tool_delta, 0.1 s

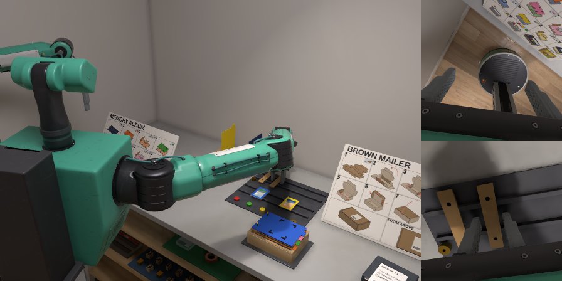R 285 867 1375, 0 100 0, 79 0 -61, 34. L -514 499 1300, 0 100 0, 98 0 -22, 110. Base. Camera 893, 0 44 90, 100 0 0

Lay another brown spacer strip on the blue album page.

R500501500500500500478 L500500500500500500500 B500500500
